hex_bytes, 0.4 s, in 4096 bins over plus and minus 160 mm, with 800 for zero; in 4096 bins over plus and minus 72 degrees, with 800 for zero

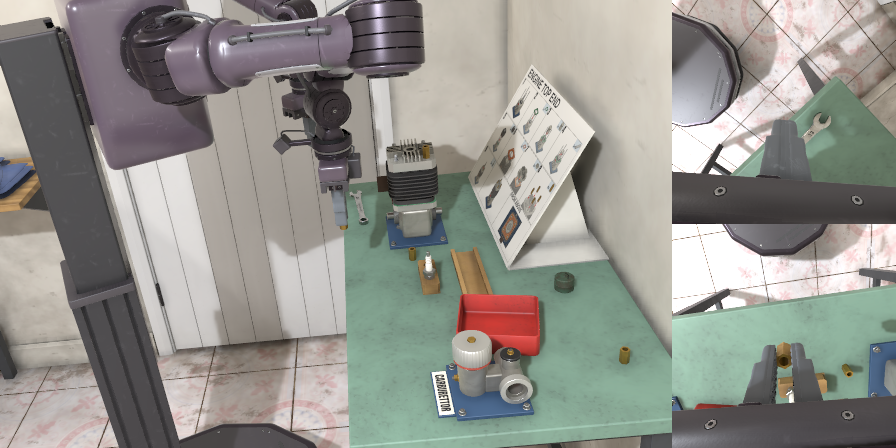R -58 590 1143, 0 100 0, 5 0 100, 12. L -123 605 1560, 0 100 0, 78 0 63, 0. Base. Camera 755, -5 47 88, 99 11 0

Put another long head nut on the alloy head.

79EAA76E87FE8073EBFFF807801802800800800FF1800800800
